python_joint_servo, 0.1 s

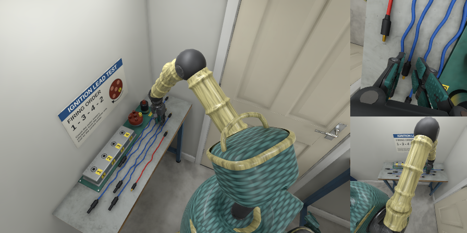R joints 129 -4 -3 97 4 -37 -118, 764 -224 41, -8 -4 -100, 90 43 -9, 26. Torso joints 669. Base. Camera 32 272 1129, 49 -42 -76, -62 -78 3
arm.servo_j([2.252, -0.068, -0.054, 1.692, 0.078, -0.645, -2.068])
arm.gripper.move(0.026)
torso.move(0.669)
base.move(0.000, 0.000, 0.000)

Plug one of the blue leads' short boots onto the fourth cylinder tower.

arm.servo_j([2.227, -0.077, -0.061, 1.674, 0.071, -0.661, -2.058])
base.move(0.000, 0.000, -0.001)
